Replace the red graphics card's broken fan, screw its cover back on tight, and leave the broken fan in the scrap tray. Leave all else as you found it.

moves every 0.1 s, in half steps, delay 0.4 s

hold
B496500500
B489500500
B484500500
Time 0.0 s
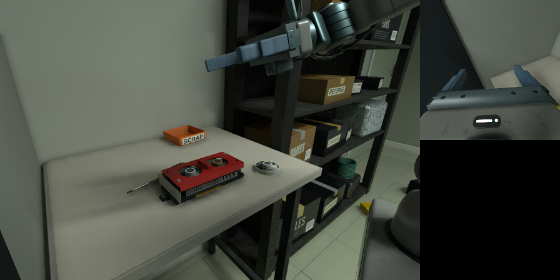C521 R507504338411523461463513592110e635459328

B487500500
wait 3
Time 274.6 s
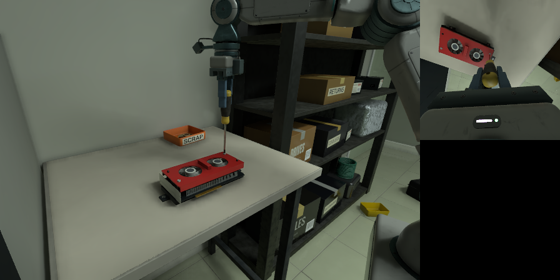C521 R514535401500600500544500590031e597482373

R500504500502610498500
R500504500502612498500
R500504500500612498500
R500504500500612498500
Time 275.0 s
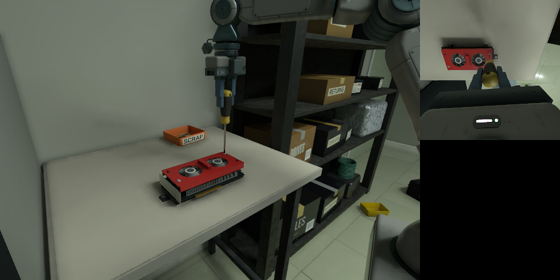C521 R514535402500600500581500559031e596481371

R500504498502612498500
R500504498502610498500
R500506500500610500500
R500506500500612500500
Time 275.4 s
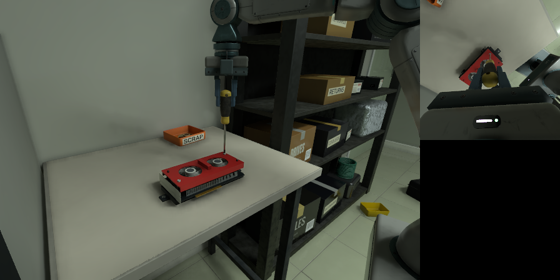C521 R514535402500600500599500484031e595480366

R498506500500612498500
R498506500502612498500e493500495
R498506500500612498500
R500506500502612500500
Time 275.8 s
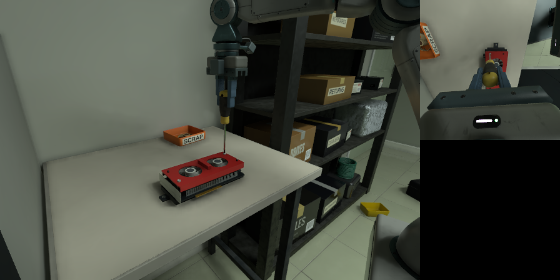C521 R514535402500600500559500419031e593479363

R500506500502610500500
R500506500502610500500
R498506502500612498500
R498506502500612498500
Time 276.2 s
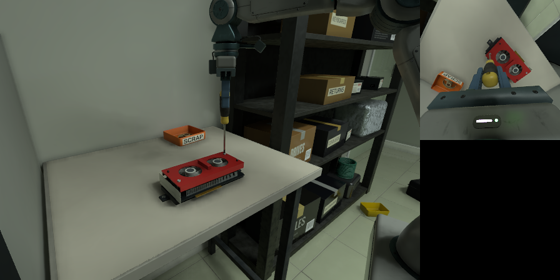C521 R514535401500600500483500402031e592479361

R498506500502612498500
R500506500502612498500
R500506500502612498500
R500506500502610498500
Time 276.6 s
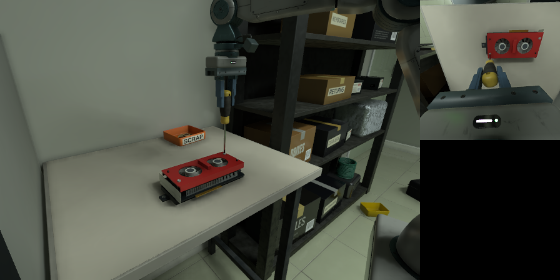C521 R514535401500600500418500443031e590478358

R500506500502610498500
R500506500502612498500
R500506502502612498500
R500506502502612498500
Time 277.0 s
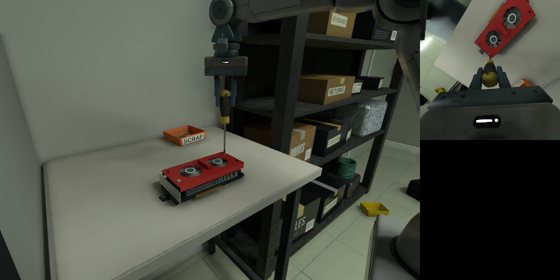C521 R514535401500600500402500519031e589478356

R500506500502612498500
R500506500502612498500
R500506500502600498500
R500506500500584498500
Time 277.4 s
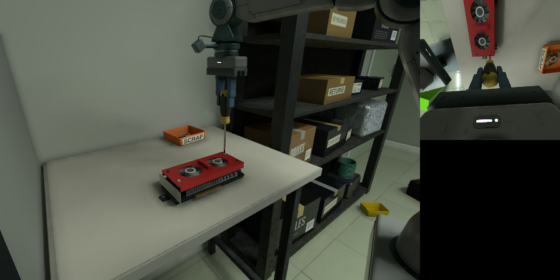C521 R514535401500600500444500583031e587478354

R500506500500558498500
R500506500500534498500
R500506500500520498500
R500506500500518498500
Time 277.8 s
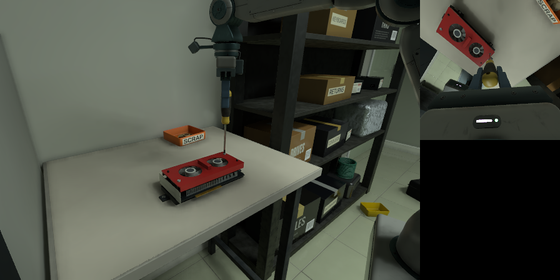C521 R514535401500600500515500599031e586478351

R500506500498518500500
R500506500498516500500e491502491
R500506500500512500500
R500506500500508498500
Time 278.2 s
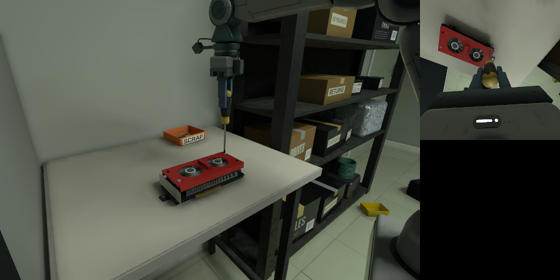C521 R514535401500600500541500591031e585478350

R500506500
hold
R500504500
R500496500500500500500
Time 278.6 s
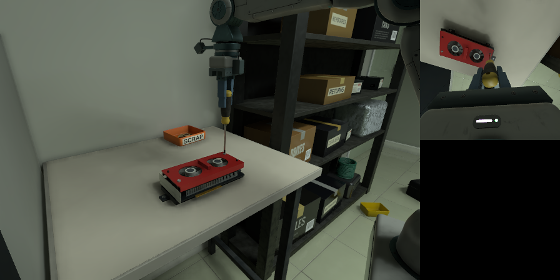C521 R514535401500600500548500588031e584478349

R500490502500494500500
R500486502500484500500
R500490500498472500500
R500496498498456500500
R500498500500438500500
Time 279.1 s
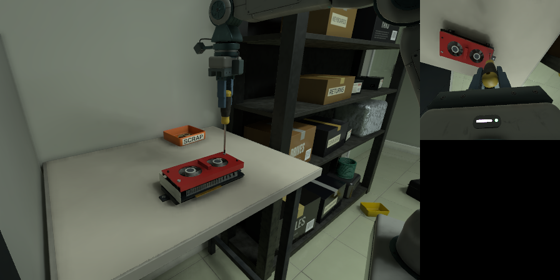C521 R514535401500600500548500588031e584478349

R500498500500422500500
R500498500498410502500
R500498500498404502500
R502498500498404500500
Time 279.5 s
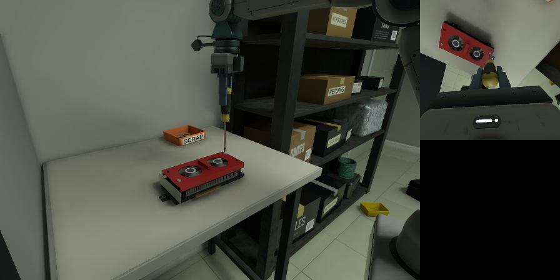C521 R514533402500600500530500595031e584479350

R500500500500404500500
R500500500500404500500
R502498500498414502500
R500498500498430500500
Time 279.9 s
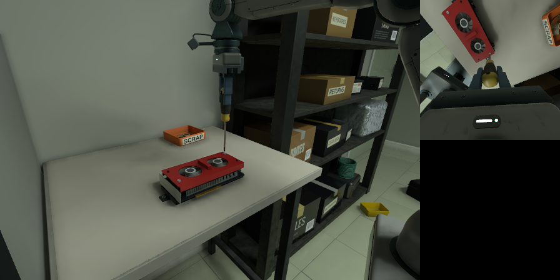C521 R514533402500600500469500595031e586478351

R500500502500460500500
R500500500500484500500
hold
hold
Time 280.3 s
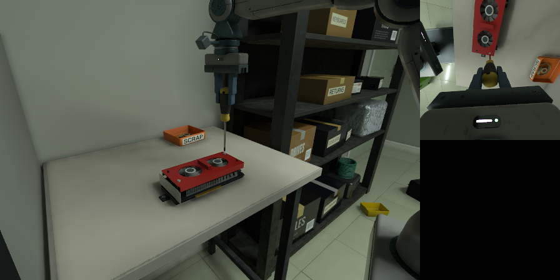C521 R514533401500600500417500555031e587478353

R500504500
R502508500
R502512500
R502512500
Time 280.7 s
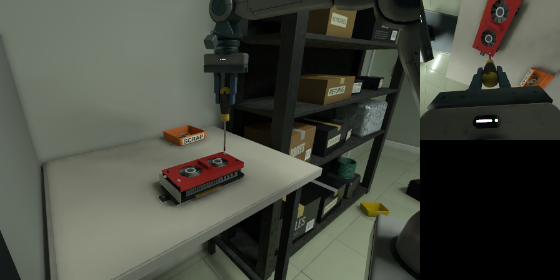C521 R514533402500600500408500539031e587478354

R500508500500506500500
R500506500500512498500
R500506500502522498500
R500506500502530498500
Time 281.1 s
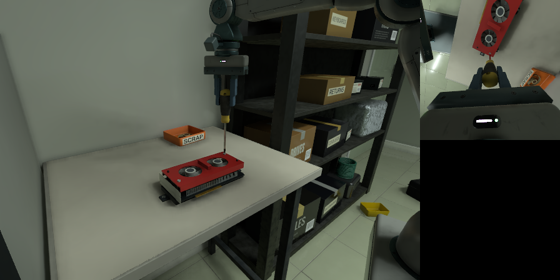C521 R514534401500600500408500539031e587478354

R500506502500534498500
R500506502500536498500
R500506502500538498500
R502506500500536498500
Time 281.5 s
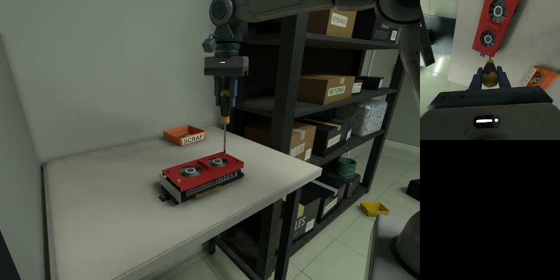C521 R514535401500600500411500546031e587478353

R502506502500530498500
R502506500500522498500
R500506500500518498500
R500506500500518498500
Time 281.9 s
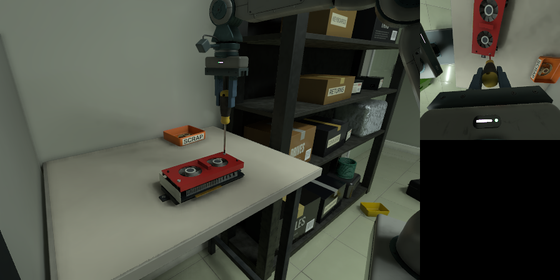C521 R514535401500600500423500564031e587478353

R500500500500496500500
hold
hold
hold
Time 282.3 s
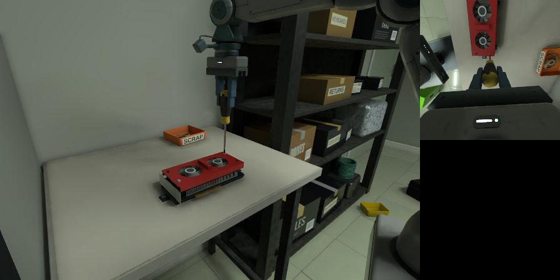C521 R514535401499600500433500574031e587478352

hold
R500496500500496500500
R498494500500494498500
R498490500500494498500
R498486500500494500500
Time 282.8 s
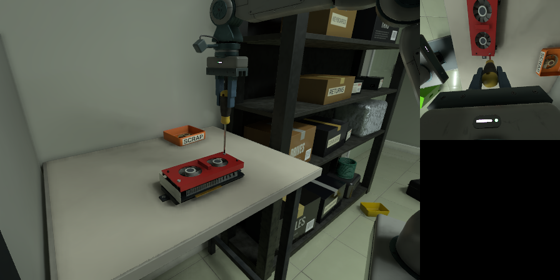C521 R514535401499600500431500573031e587478352

R500474498500492500500
R495464491500486500500
R476472469500478500500
R457486445500470502500
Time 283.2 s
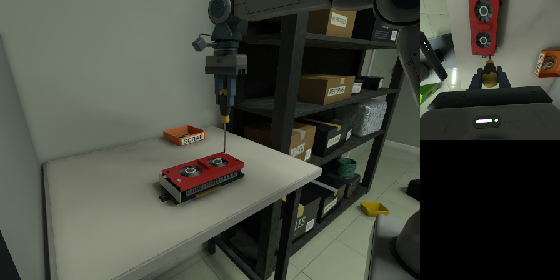C521 R514534401500600500429500571031e586478353

R447496430500468500500
R445498428500468500500
R445500428500468500500
R445500428498466500500
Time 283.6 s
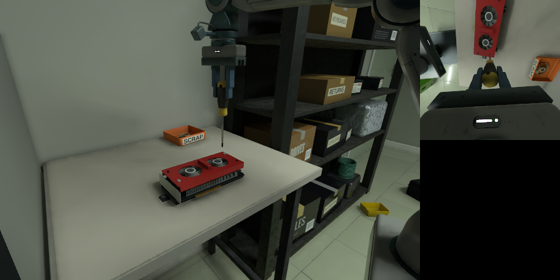C521 R511528397500600500421500561031e585479352

R446498428498466500500
R447500430500468500500
R449498436500468502500
R454500443500468500500
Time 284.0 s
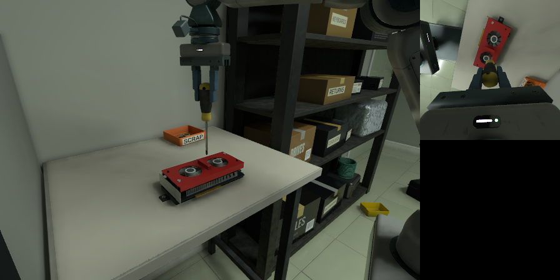C521 R499528382500600500408500540031e580480349

R466500458498474500500
R478500471498482500500
R492498485500490500500
hold
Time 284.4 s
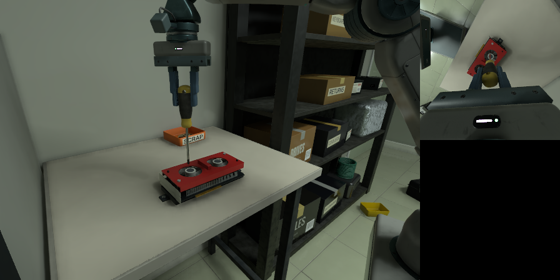C521 R488528368500600500401500517031e573484347

R500498500
hold
hold
hold
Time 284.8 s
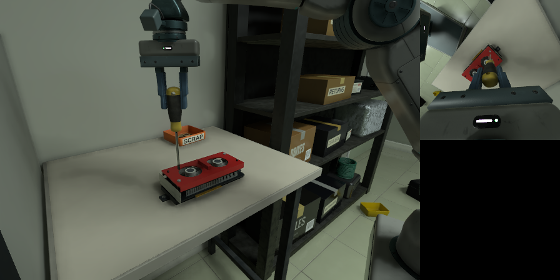C521 R484528362500600500400500506031e568487345

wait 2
R499510496
R501522492
R501524490
R501518490
R501510494
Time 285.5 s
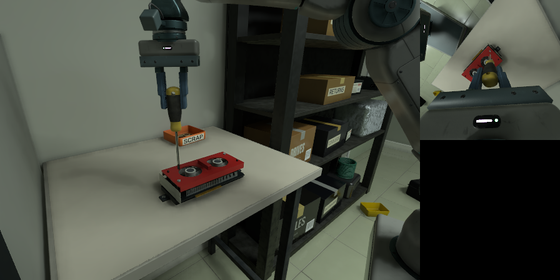C521 R484528362500600500400500506031e568487345

hold
hold
hold
R500500500
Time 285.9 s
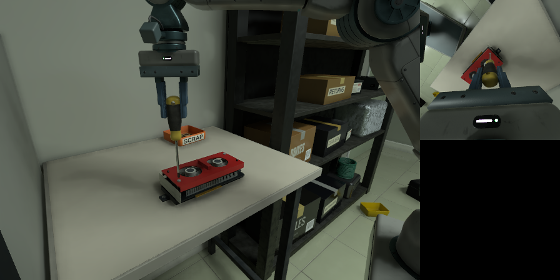C521 R484533360500600500400500506031e569486345

R500504502
R500506502
R500508502
R500506502
R500508502
R502508502
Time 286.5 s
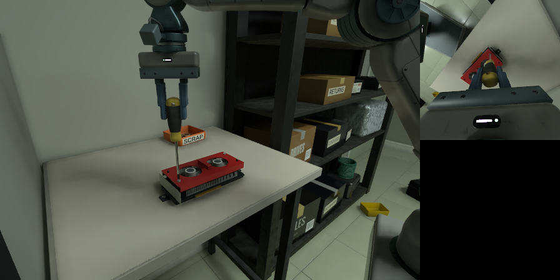C521 R484533360500600500400500506031e569486344

R500498500
hold
hold
hold
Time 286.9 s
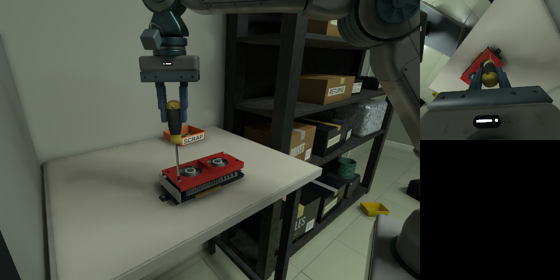C521 R484535361500600500400500506031e570486345

hold
hold
R502502500
R502506500
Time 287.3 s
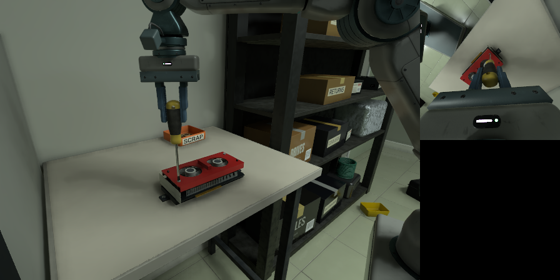C521 R484535361500600500400500506031e569486345

R500506500498506500500
R500506500498512500500
R500506500500520500500
R500506500500528500500
R498506500500534498500
R500506500500536498500
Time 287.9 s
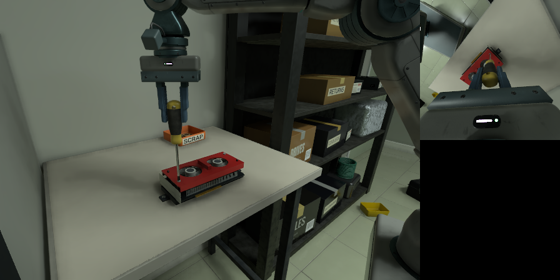C521 R484535361500600500400500507031e570486345

R500506500500530500500
R500506500500522500500
R500506500498518498500
R500506500498516498500
